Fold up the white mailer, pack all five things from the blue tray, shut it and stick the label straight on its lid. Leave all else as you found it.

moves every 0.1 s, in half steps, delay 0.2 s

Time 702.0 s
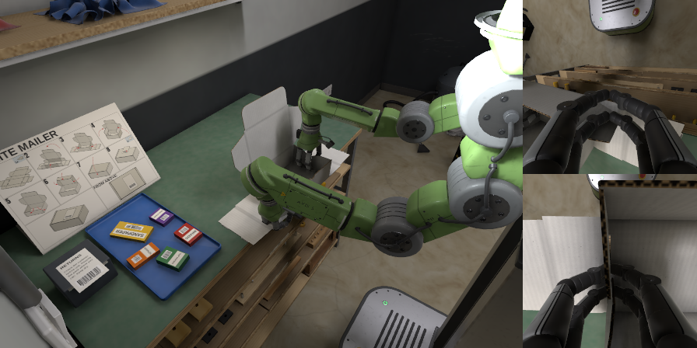C539 R536679483500600500438500422000t518494646i518506646m482507645r482495645e606618451 L507673413521592534441539430000t518505646i518492646m482494646r482507646e565628363

L496496578492498496500
L502500576493500500500i500503499
L520500570
L538500557497500502500
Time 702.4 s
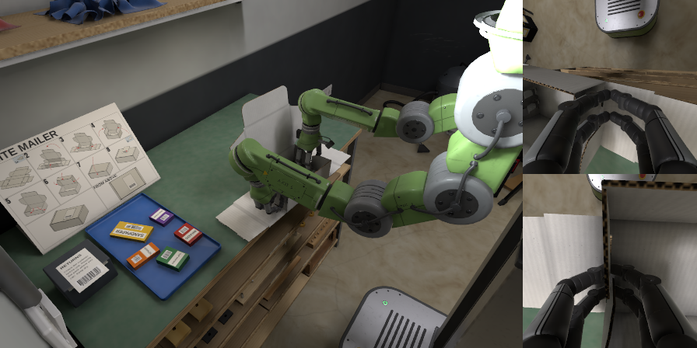C539 R536679483500600500438500422000t518493646i518506646m482507645r482495645e606618451 L504672428526592529443539427000t518506646i518494646m482494646r482507646e554623372

L558502534i500502499
L566502515
L550502503
L518496501
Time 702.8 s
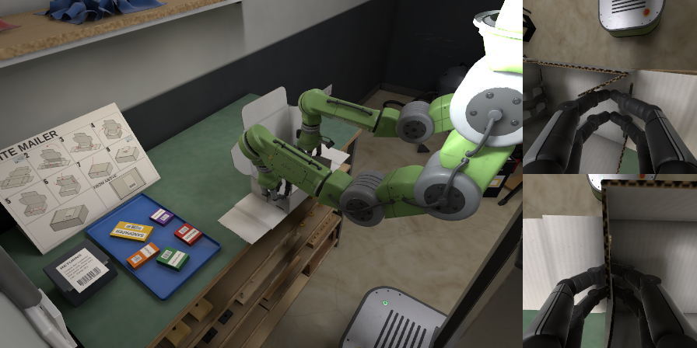C539 R536679483500600500438500421000t518494646i518506646m482507645r482495645e606618451 L510672440525593526442536427000t518506646i518493646m482494646r482507646e555623377

L483476500t500504500i500496500m500496500r500503500
L458448501t500518501i500482501m500483501r500517501
L453416498t500526500i500473501m500473501r500526501
L461400492t500524500i500475501m500476501r500524501
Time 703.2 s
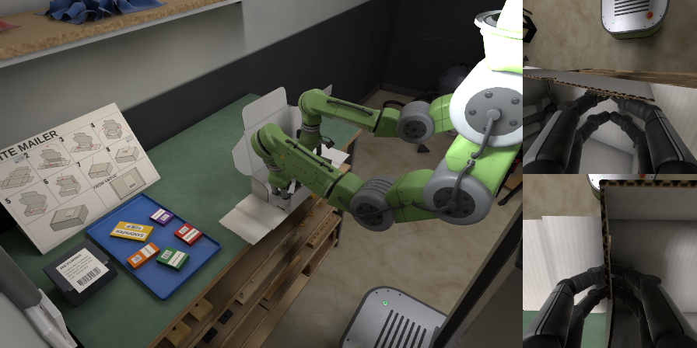C539 R536679483500600500438500421000t518494646i518506646m482507645r482495645e606618451 L515671440525593526443536427000t518506646i518492646m482493646r482507646e559623375

L478426491i500486500m500485500e476470508
L492468496t500505500r500506500
Lm500499500
Lt500499500i500500499
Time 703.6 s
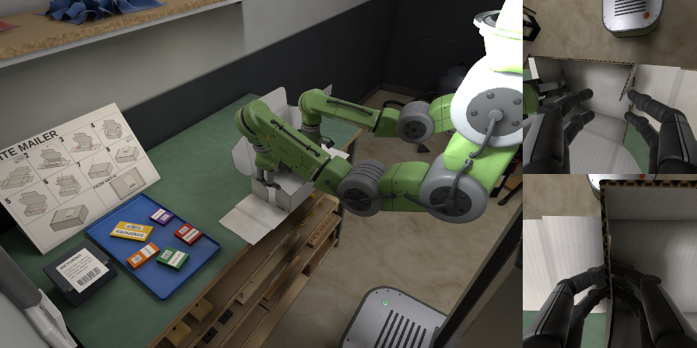C539 R536679483500600500438500421000t518494646i518506646m482507645r482495645e606618451 L507654439525593527442536427051t518534647i518466647m482468647r482532647e552615378

Li500501500
Li500501500r500499500
Rt500524486m500467479r500533478 L502500499t500499500i500501500
Lt500499500
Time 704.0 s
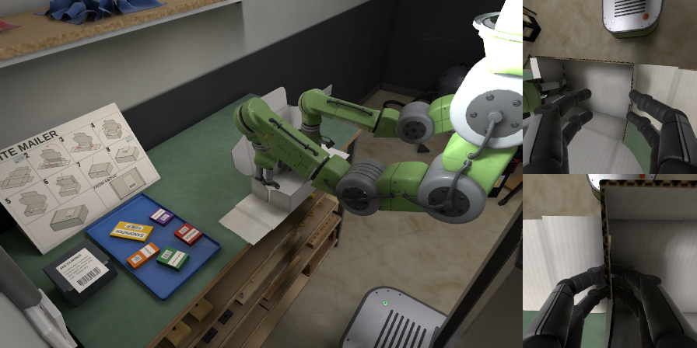C539 R536679483500600500438500421000t518494646i518506646m482507645r482495645e606619451 L507653439525593526443536427053t518534647i518466647m482466647r482534647e551615379

hold
hold
L485516454500500503500
L467532407
L461540382500502503500
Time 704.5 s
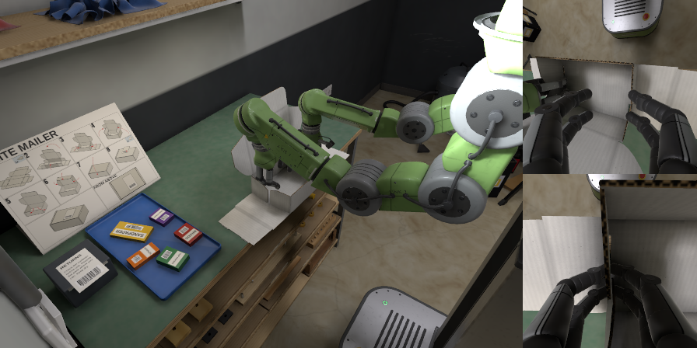C539 R536679483500600500438500421000t518494646i518506646m482507645r482495645e606619451 L507654438525593526442536427051t518533647i518466647m482466647r482533647e551615378

L459540383500502503500
L459540383498502504500
L460540387498502504500
L466548403500502503500
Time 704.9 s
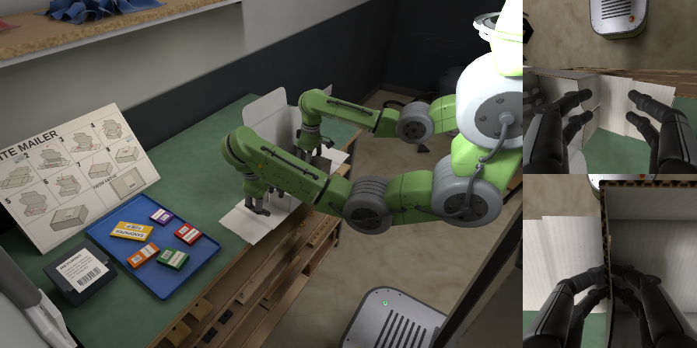C539 R536679483500600500438500421000t518493646i518506646m482507645r482495645e606619451 L498662414523594526441535427051t518533647i518467647m482466647r482533647e553619369

L472558423500502503500
L483574455501502502500
L495580484505500496500
L511552512513500490500
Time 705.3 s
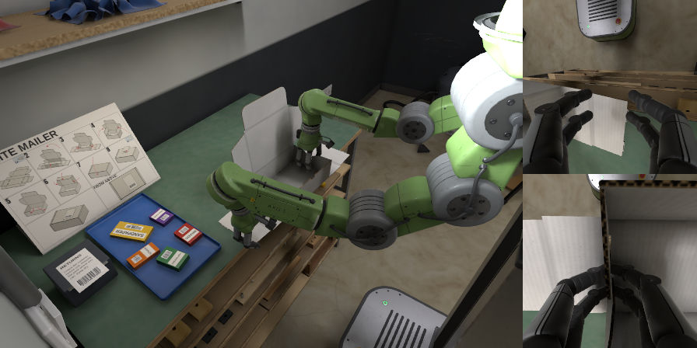C539 R536679483500600500438500421000t518494646i518506646m482507645r482495645e606619451 L491673396522594526440535428051t518533647i518467647m482466647r482533647e552623363

R508516497 L523510527521500484500
L525468529518500487500
L517440520510500493500
L512424516505500496500
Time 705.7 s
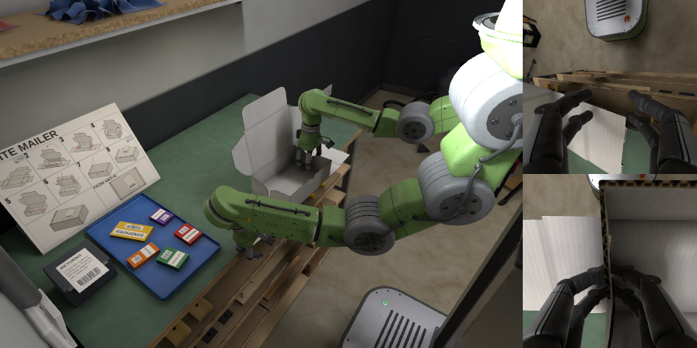C539 R536679483500600500438500421000t518493646i518506646m482507645r482495645e606619451 L494680398531588536443547433051t518533647i518467647m482467647r482533647e551626361

L516420518505500496500
L520418523504500495500
L523420527505500494500r500498499
L528424537505500494500
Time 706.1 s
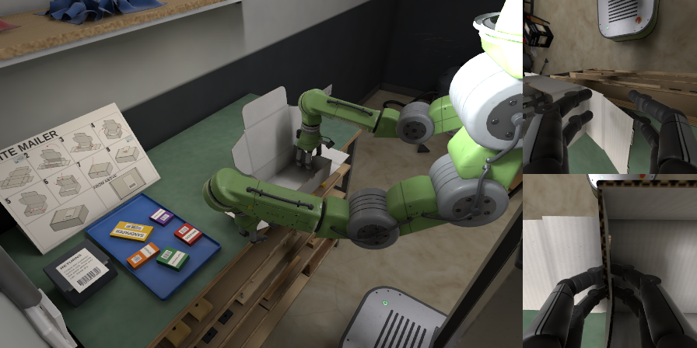C539 R536679483500600500438500421000t518493646i518506646m482507645r482495645e606619451 L497665402532586540444551435051t518533647i518467647m482467647r482535647e552621361

L534432542505500494500
L540442550r500496499
L545450553503502498500
L549458558
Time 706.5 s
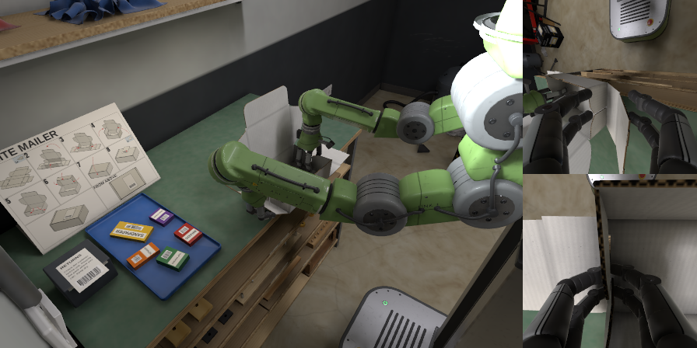C539 R536679483500600500438500421000t518493646i518506645m482507645r482495645e607619451 L503650409535584542447555436051t518533647i518467647m482467647r482535646e554612362

L550464560r500497500
L553474563r500497500
L550478560r500497500
L527458532
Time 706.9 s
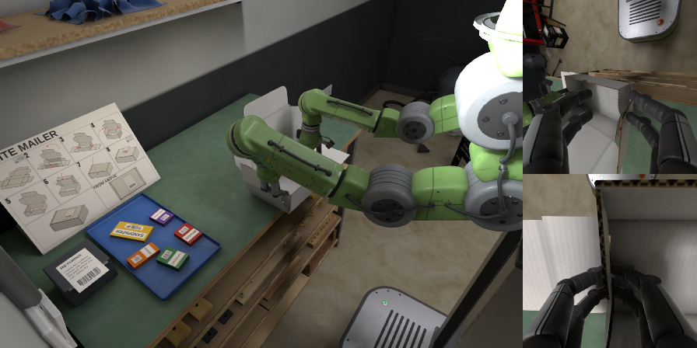C539 R536679483500600500438500421000t518493646i518506645m482507645r482495645e606619451 L513642421535583543446555436051t518533647i518467647m482467647r482533646e559609365

L495440496
Re503506498 L451472462500500500500e473446498
L417520440497500502500
Re503508498 L400546430495500504500r500501501e441486495
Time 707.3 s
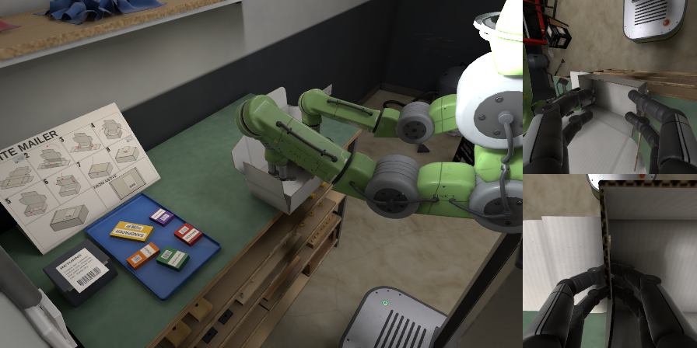C539 R536679483500600500438500421000t518494646i518506646m482507645r482495645e606619451 L516633425535583543446556437051t518533647i518467647m482466647r482531646e561605366

L397550427494500505500r500502501e435486494
L398550429494500505500e431484492
L400550430493500508500r500501500e427492490
Re502500499 L405558434
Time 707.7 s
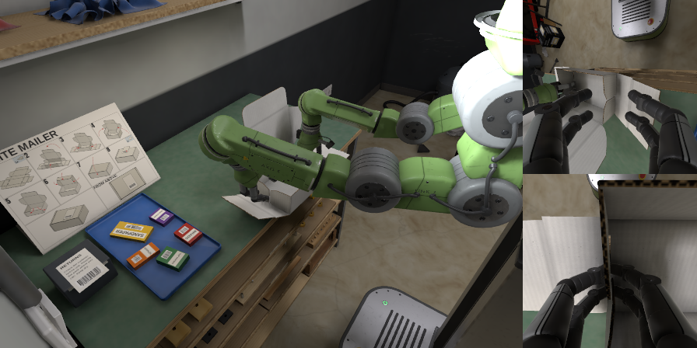C539 R536679483500600500438500421000t518493646i518506646m482507645r482495645e606619451 L496642411535585540445553435051t518533647i518467647m482467647r482532647e550599365

L410568440495498506500
L422584454495498506500
L442596473
L486584508504500499500
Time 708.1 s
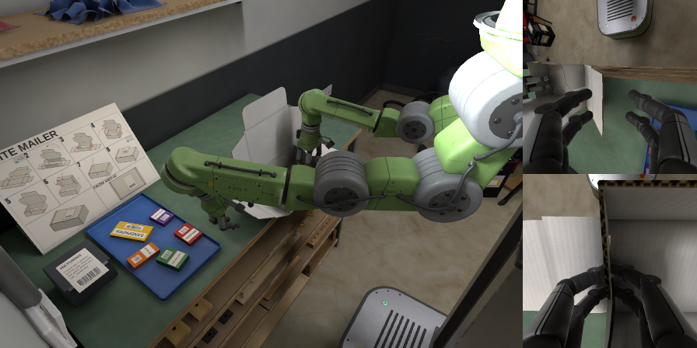C539 R536679483500600500438500421000t518493646i518506646m482507645r482495645e606618451 L476655398533586538444550434051t518533647i518467647m482467647r482533647e534599363

L526556541511500494500
L545510553516498491500
L545468553517498490500
L543450550516500488500
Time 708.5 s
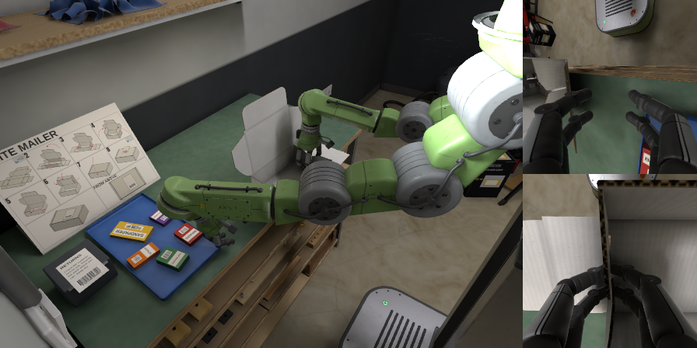C539 R536679483500600500438500421000t518493646i518506645m482507645r482495645e607618451 L475669401536583542446555436050t518533647i518467647m482467647r482533647e527604363

L543452550512500489500
L544460552508500491500
L547466555508500494500
L547474555508500497500
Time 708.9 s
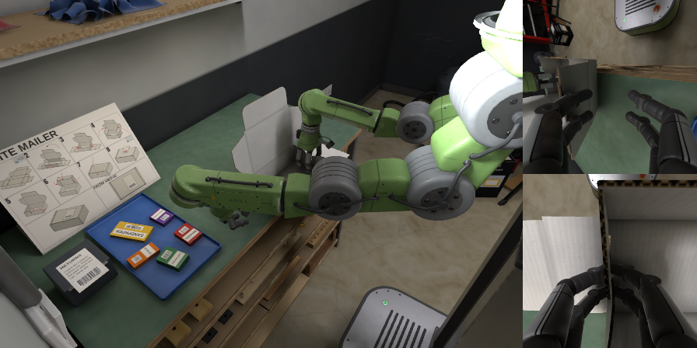C539 R536679483500600500438500421000t518493646i518506645m482507645r482495645e606618451 L484660412542576550451565442050t518533647i518467647m482467647r482533647e532603365

L545482553506498498500
L542492546507494502500e544524505
L537500539508490507500r500501500e552534499
Re502500499 L535506536509490508500i500499500e554536495
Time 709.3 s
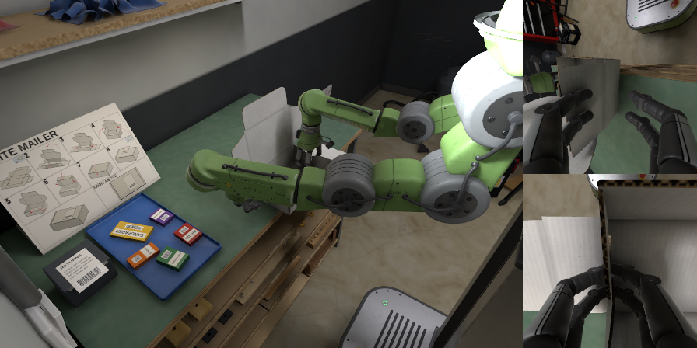C539 R536679483500600500438500421000t518493646i518506646m482507645r482495645e606618451 L493655423542573553453568444050t518533647i518467647m482467647r482533647e540604367

L535506536509490508500
L533514537508492504500
L532520536r500499500
L528522534487500512500i500495501
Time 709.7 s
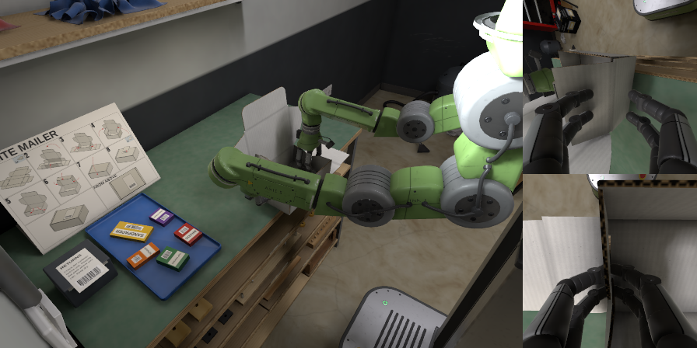C539 R536679483500600500438500421000t518493646i518506646m482507645r482495645e606618451 L500656430534572560453568444048t518533647i518469646m482467647r482534647e550610367

L526524531466500528500t500499500i500496501m500501500
L522524526457500535500
L517526520455500537500t500497500i500501501m500503500r500497500
L510528510459500536500i500503500m500504499r500496499
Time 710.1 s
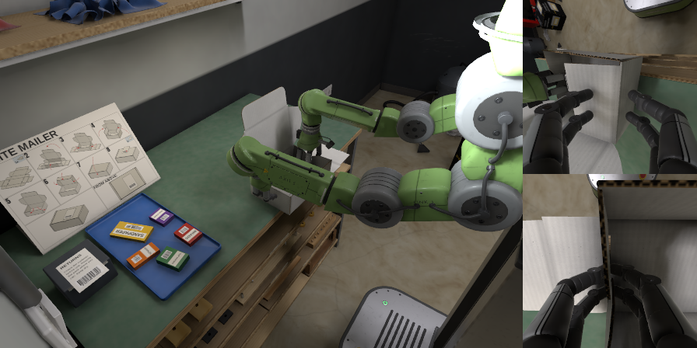C539 R536679483500600500438500421000t518493646i518506646m482507645r482495645e606618451 L505661436524583550446555436049t518533647i518467646m482467647r482533647e557613368

L505532504464498532500t500494499i500509499m500509498r500491498
L503532500473498523500t500494499i500510499m500509498r500491498
L499528498481500514500i500508499
L498524497486500511500
